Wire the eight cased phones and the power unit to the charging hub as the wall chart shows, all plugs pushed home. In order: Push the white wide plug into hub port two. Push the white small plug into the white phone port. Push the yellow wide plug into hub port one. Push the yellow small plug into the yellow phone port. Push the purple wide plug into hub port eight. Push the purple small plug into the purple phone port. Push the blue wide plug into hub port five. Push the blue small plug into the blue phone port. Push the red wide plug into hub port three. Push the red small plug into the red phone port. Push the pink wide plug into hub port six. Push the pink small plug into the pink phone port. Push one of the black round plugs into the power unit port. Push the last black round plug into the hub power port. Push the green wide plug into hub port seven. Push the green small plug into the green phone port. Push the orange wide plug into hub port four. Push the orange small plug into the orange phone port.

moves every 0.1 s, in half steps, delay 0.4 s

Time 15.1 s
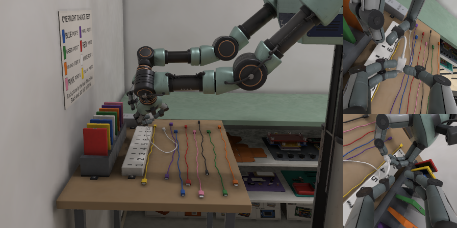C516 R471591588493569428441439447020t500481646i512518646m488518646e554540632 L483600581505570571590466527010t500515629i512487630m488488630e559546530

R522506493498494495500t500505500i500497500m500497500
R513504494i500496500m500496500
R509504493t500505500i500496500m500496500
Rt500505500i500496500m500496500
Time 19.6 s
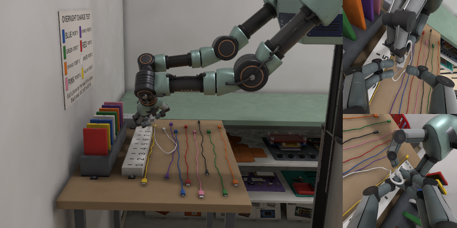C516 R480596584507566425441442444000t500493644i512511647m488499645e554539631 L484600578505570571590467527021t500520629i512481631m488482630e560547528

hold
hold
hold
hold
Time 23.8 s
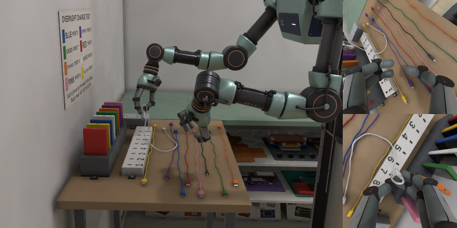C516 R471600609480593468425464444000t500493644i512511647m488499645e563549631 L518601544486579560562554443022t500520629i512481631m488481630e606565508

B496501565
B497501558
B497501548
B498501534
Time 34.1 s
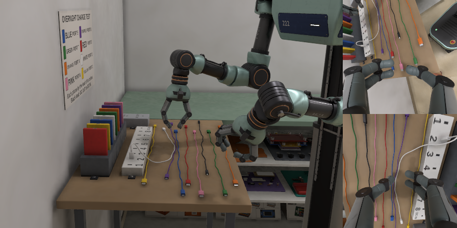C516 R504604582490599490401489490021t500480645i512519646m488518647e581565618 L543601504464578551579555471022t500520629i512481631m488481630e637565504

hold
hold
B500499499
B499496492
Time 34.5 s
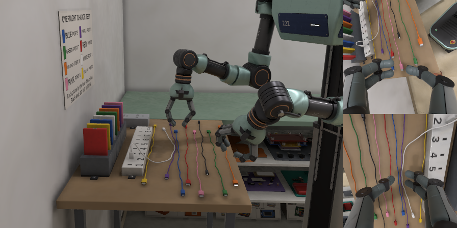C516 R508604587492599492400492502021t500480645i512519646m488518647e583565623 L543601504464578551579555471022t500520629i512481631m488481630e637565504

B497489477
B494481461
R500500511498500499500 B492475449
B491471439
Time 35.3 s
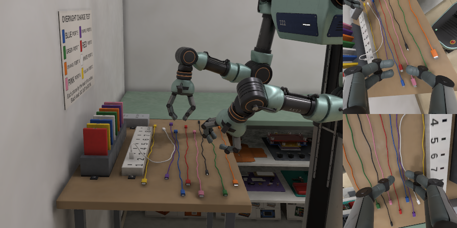C516 R509604613492599493401493516021t500480645i512519646m488518647e588565636 L533601525471578555574555461022t500520629i512481631m488481630e629565512

B493478452
B495484466
B498492483
R499496491
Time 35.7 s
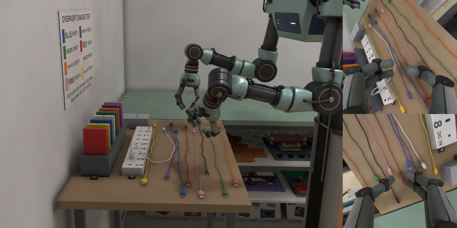C516 R519605652490599494407493535021t500480645i512519646m488518647e600565659 L524601562483579559565554447022t500520629i512481631m488481630e615565529

hold
hold
hold
hold
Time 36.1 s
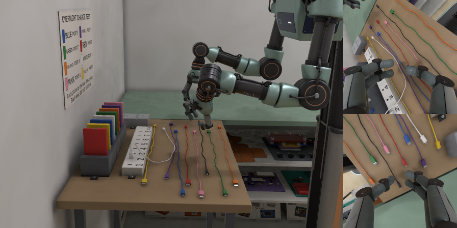C516 R525605668490599495410493543021t500480645i512519646m488518647e608565669 L523600578488579560560554441022t500520629i512481631m488481630e609565539

hold
hold
hold
hold
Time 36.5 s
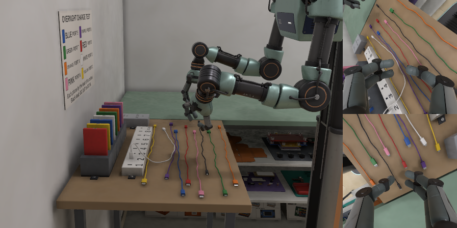C516 R525604666490599496410493543021t500480645i512519646m488518647e608565669 L523601576488578561560555442022t500520629i512481631m488481630e609565538

Lt500503503i500497503m500497503
Lt500514512i500485512m500485512
Lt500532517i500465517m500465517
Lt500546513i500455513m500455513
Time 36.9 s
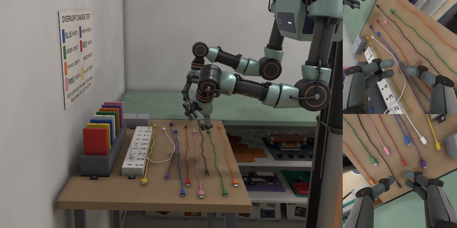C516 R525604667490599495410493543021t500480645i512519646m488518647e608565669 L523601576488578561560554442022t500520629i512481631m488481630e609565538

Lt500540505i500461504m500461504
hold
Lt500510498i500490498m500490498
hold
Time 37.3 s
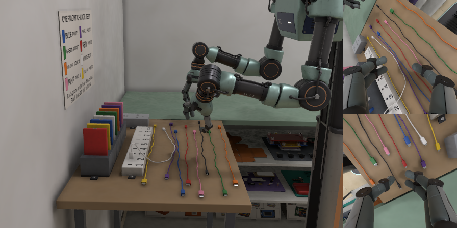C516 R525604667490599496410493543021t500480645i512519646m488518647e608565669 L523601576488578561560555442067t500542644i512457646m488457646e609565538

hold
Rt500497502i500503502m500504501
Rt500482505i500517505m500518504
Rt500467505i500532504m500533504
Rt500454499i500546499m500546499
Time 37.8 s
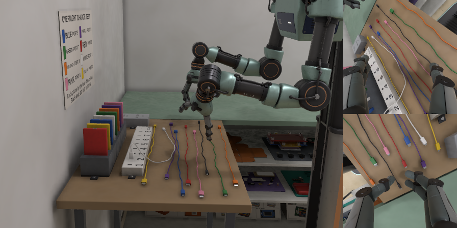C516 R525604667490599496410493543021t500480645i512519646m488518647e608565669 L523601576488578561560555442126t500575646i512426647m488426647e609565538

Rt500460495m500536497
Ri500525495m500525495
hold
hold
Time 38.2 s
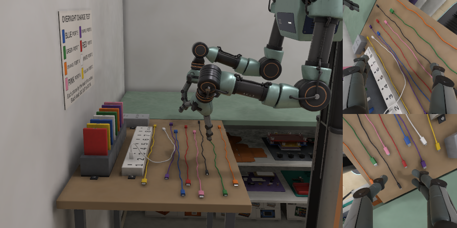C516 R525604667490599496410493543067t500457651i512541651m488541651e608565669 L523601576488578561560555442126t500575646i512426647m488426647e609565538

Rt500501500i500501500m500501500 Lt500499500i500501500m500501500
R496500499500498500500t500510500i500491500m500491500 L497496501t500490500i500509500m500509500
R489504496501496498500t500512500i500488500m500488500 L491494501502500501500t500488500i500512500m500512500
R479508494501492498500t500511499i500489499m500490499 L482492502503502499500t500489499i500510499m500511499
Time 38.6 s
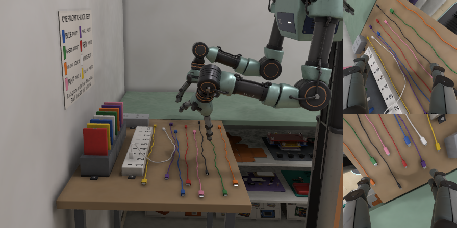C516 R525604667490599496410493543126t500425646i512572647m488573647e608565669 L523601576488578561560555442126t500575646i512426647m488426647e609565538

R472510494503490499500t500508499i500490499m500490499 L476490501503502499500t500492499i500510499m500510499
R469512492503490499500t500506500i500489500m500489500 L473488502504502500500t500493500i500511500m500511500
R469510490501490498500t500506500i500488500m500488500 L475488503t500494500i500512500m500512500
R473510492501490498500t500506500i500487499m500488500 L478488502503502499500t500494500i500512500m500512500
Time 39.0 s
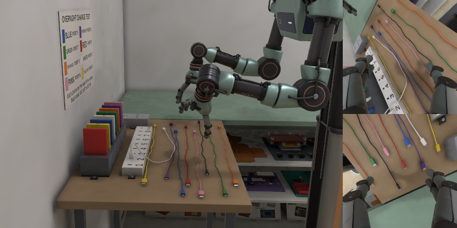C516 R523605666491599496409494541111t500435646i512563647m488563647e606565668 L521600576488578561560555442112t500565646i512436647m488436647e608565538

R473510492503490497500t500507499i500488494m500488495 L478486502503502499500t500494500i500511500m500512500
R471512493503490497500t500508500i500487489m500488491 L476488501504502500500t500493500i500512500m500512500
R469510492503490499500t500508500i500487486m500487485 L475488503504502500500t500492500i500512500m500512500
R471512493501490498500t500509496i500489489m500489488 L475488503t500491500i500512500m500512500
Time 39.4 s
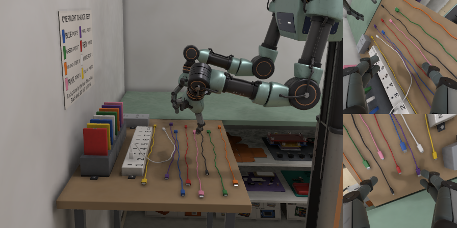C516 R516608665493600496406495533090t500443646i512550647m488550647e599564666 L515598577489577563560556443090t500556646i512449647m488450647e602564538

R471512491501490498500t500509492i500490494m500490493 L475488503502502501500t500491500i500512500m500512500
R471510491501490498500t500509489i500491499m500490498 L475488503504504500500t500491500i500512500m500512500
R473510492503490499500t500512488i500489500m500488500 L475486503t500489500i500512500m500512500
R471510493503492499500t500511491i500495500m500495500 L476488501503502499500t500488500i500506500m500505500
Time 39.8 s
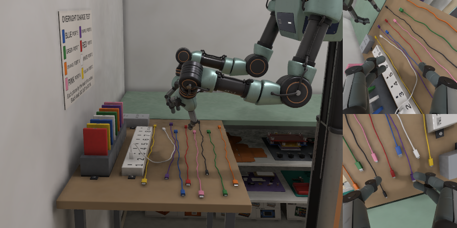C516 R509611663496600498404496526063t500453645i512532634m488533635e592562664 L510596578491575566559557443068t500548646i512463647m488464647e595563538

R472512494501492498500t500508495i500495500m500495500 L478488502504502500500t500488500i500506500m500505500
R474514494501492498500t500506499 L475488503t500488500i500504500m500504500
R479516494503492499500t500505500i500498500 L475488503502502501500t500497500i500502500m500501500
R482516495t500508500 L475488503503502499500t500496499i500506499m500506499
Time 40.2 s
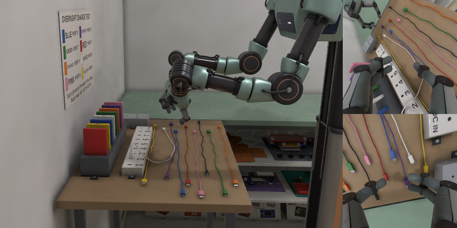C516 R503614661498600499402498519037t500467632i512521631m488521631e585558662 L504593578493573568559558443042t500536646i512477647m488478647e588560539

R484518496500496500500 L475488503504502500500t500496500i500501500m500501500
R485518494500496500500t500505500 L475488503t500495500
R484518496500496500500t500501499i500497499m500497499 L478488502503502499500t500496500
R487514495500496500500t500501500i500499500m500499500 L482490502503502499500t500496499i500503499m500503499
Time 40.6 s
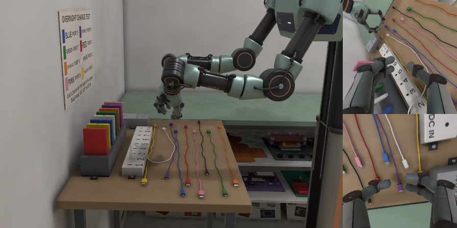C516 R497618660500600500401500513026t500475630i512518631m488518631e578555661 L498591579494572570558559444027t500525646i512481647m488481647e582558539

R493510497t500501500 L487492501t500498500i500499500m500499500
Ri500501500m500501500 Li500499500m500499500
hold
hold
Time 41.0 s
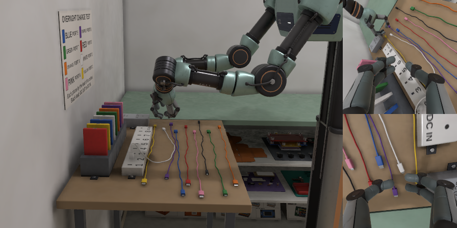C516 R493622659500600500401500510019t500480629i512517630m488517631e573551661 L492589580496570571558560444021t500520645i512482647m488482647e575554540

hold
R502498501 L502498501
hold
hold
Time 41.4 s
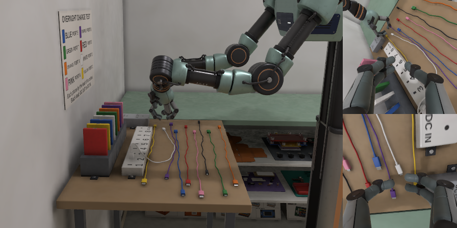C516 R492623659500600500400500510019t500481629i512517631m488517631e571550661 L491589580496570572557560445020t500519645i512482646m488482646e573553540

hold
hold
R502510501
R502524501500498500500
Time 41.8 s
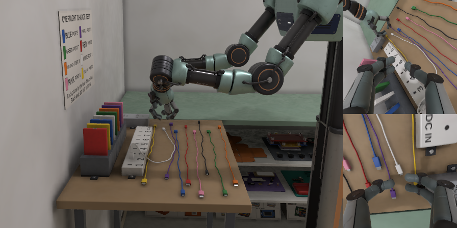C516 R492623659500600500400500510019t500481629i512517630m488517631e571550661 L491589580496570572558560445020t500519645i512482646m488482646e573553540

R501534503
R499538502
R501536503
R502526501
R504516501
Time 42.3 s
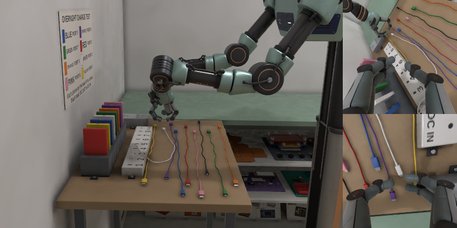C516 R492626659500600500400500509019t500481629i512517630m488517631e570550661 L491589580496570572557560445020t500519645i512482646m488482646e573553540

R504510500
hold
hold
hold
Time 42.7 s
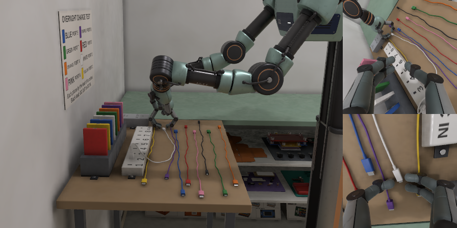C516 R491634659500600500400500509019t500481629i512517630m488517631e566547662 L491589580496570572558560445020t500519645i512482646m488482646e573553540

hold
R504500501
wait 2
Rt500505500i500495500m500496500
hold
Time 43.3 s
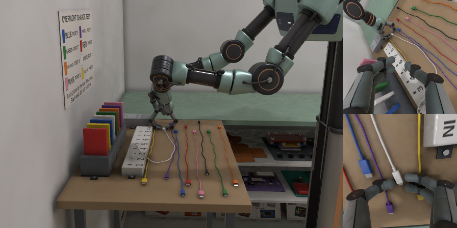C516 R492635659500600500400500509019t500481629i512517630m488517630e566546662 L491589580496570572558560445020t500519645i512482646m488482646e573553540

Rm500495500
Rt500503500i500495500m500495500
Rt500503500
Rt500498500i500501500m500495500
Ri500501500m500495500
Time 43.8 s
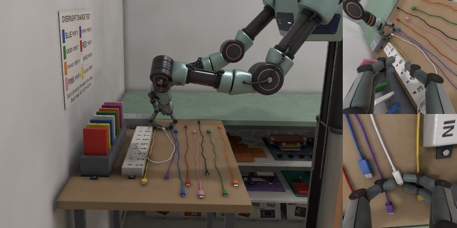C516 R491635659500600500400500509011t500486629i512513630m488515630e565546662 L491589580496570572558560445020t500519645i512482646m488482646e573553540

Rm500495500
R504498501m500495500
Rm500496500
Rm500495500
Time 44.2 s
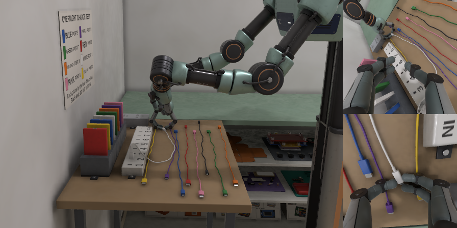C516 R491635659500600500400500509008t500486629i512512630m488509630e565546662 L491589580496570572557560445020t500519645i512482646m488482646e573553540

R504500500m500496500
Rt500504499i500498499m500499499
Rt500507497i500495498m500498498
Rt500510496i500492497m500496497
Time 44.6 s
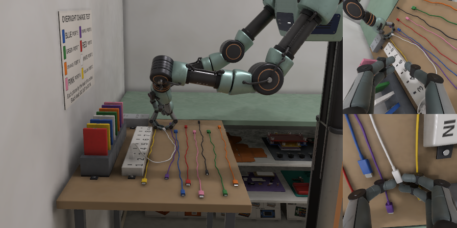C516 R491635659500600500400500509007t500485629i512512630m488504630e565546662 L491589580496570572558560445020t500519645i512482646m488482646e573553540

R502498501t500509496m500495497
hold
Rt500509495i500491496
Rm500498499
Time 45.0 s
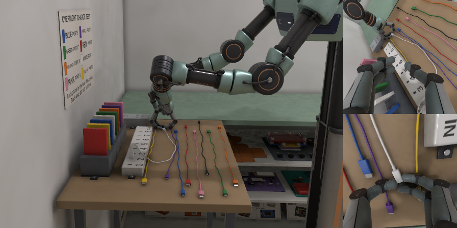C516 R492635659500600500400500509002t500487628i512512630m488501629e565546662 L491589580496570572557560445020t500519645i512482646m488482646e573553540

hold
hold
R502494501 L498498506
R503488499 L494498510
R502476494 L492500516
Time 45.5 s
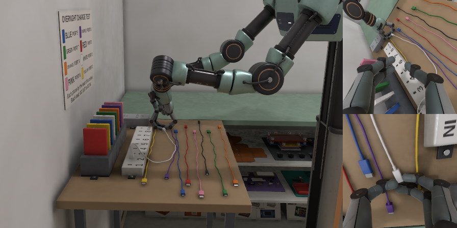C516 R492635659500600500400500509000t500488629i512512630m488498627e565546662 L491589580496570572557560445020t500519645i512482646m488482646e573553540

R502462488 L490500520
R502446473 L488498519
R501436458498500499500 L488500519
R499438448491504496500 L488500521
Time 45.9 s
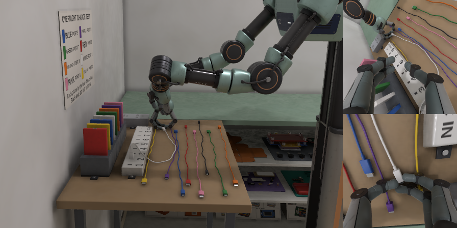C516 R492634659500600500400500509000t500488629i512513631m488498627e566546662 L490589581496570572558560445020t500519645i512482646m488482646e572553541

R500452444481508495500 L486500518
R497458441472512494500 L486502520
R500466440469514492500 L487500523
R498466439467516491500 L487500523
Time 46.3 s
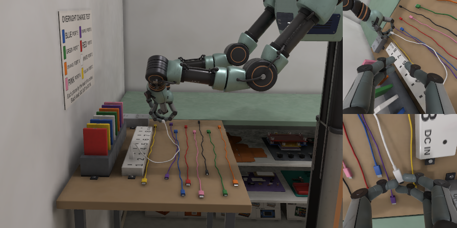C516 R491622652500600498400500509000t500488629i512513631m488498627e570549658 L487589586496570572558560445020t500519645i512482646m488482646e570551544

R499468442467514491500 L488500519
R500468440466514493500 L488500519
R501468438464516493500 L488500521
R499468437464516493500 L488500521
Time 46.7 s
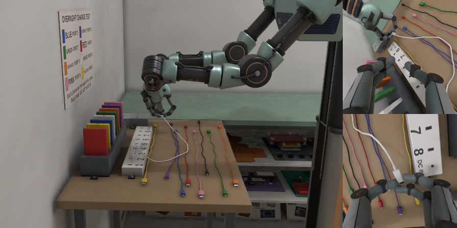C516 R490614638504597478402508518000t500488629i512513631m488498627e568547656 L483590590496570572558560445020t500519645i512482646m488482646e566548547

R499468437466514493500 L488500521
R500468440466514493500 L488500519
R502470441467514491500 L488500519
R502476451474512494500 L492498516
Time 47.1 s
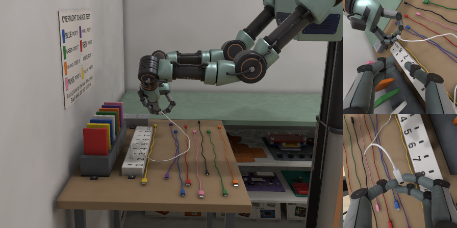C516 R490608624506588453405519525000t500489629i512513631m488498627e566546657 L480590595496570572558560445020t500519645i512482646m488482646e563545550

R501480464480508496500 L496498511
R503490482490504498500 L498498506
R502494494496502499500
R504498501
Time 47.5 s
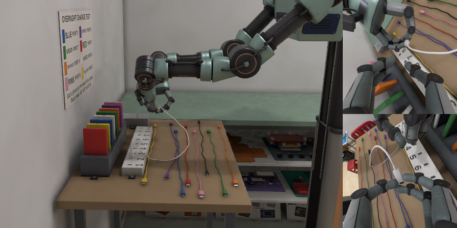C516 R489601611504574433409531529000t500489629i512513631m488498628e565545656 L477591599496570572558560445020t500519645i512482646m488482646e559542552

hold
R504498501
hold
hold
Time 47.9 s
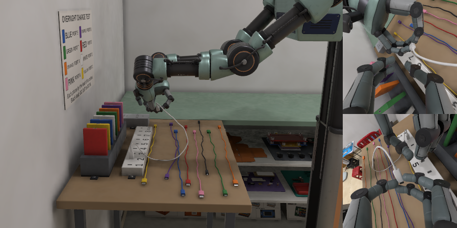C516 R488599607503570428411534530000t500489629i512513631m488498628e566545655 L476591600496570572557560445020t500519645i512482646m488482646e558540553

L513498501504498501500
L522500500506496502500
L530502499507492503500
L536500501509490504500
L538500502509490504500
L535502503507492503500
